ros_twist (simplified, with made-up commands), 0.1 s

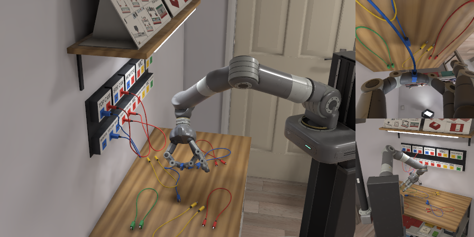R 587 -147 930, 26 61 -75, -84 52 14, 5, tips 0 -17 157, 30 96 176, 0 12 160, -30 95 176. Base. Camera 1164 1232 1852, -34 -84 -42, -93 37 1

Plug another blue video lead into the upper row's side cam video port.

twist: {linear: {x: -0.052, y: -0.036, z: 0.244}, angular: {x: 0.50, y: -0.40, z: -0.43}}
gripper: {position: 0.000}
thumb: {thumb_x: 0.000, thumb_y: 0.020, thumb_z: -0.020}
index: {index_x: 0.000, index_y: 0.000, index_z: 0.000}
middle: {middle_x: 0.000, middle_y: -0.021, middle_z: -0.031}
ring: {ring_x: 0.000, ring_y: 0.000, ring_z: 0.000}
cmd_vel: {linear: {x: 0.000, y: 0.000}, angular: {z: 0.00}}
